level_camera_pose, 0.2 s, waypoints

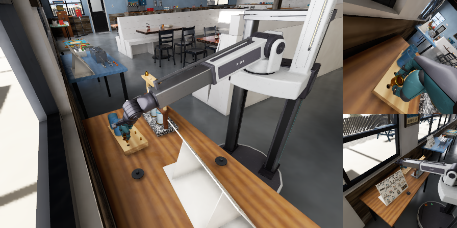R -256 584 735, 0 100 -1, -60 0 80, 22, tips 15 29 122, 24 66 123, 7 66 122, -8 28 66, -17 31 57. Base. Camera 683, -2 53 85, 100 4 0
R436646434500600499440500580022t500500500i500500500m500500500r500500500l500500500 B500500500

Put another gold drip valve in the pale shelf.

R437633436500600499442500581008t502513496i498490498m500495499r500500498
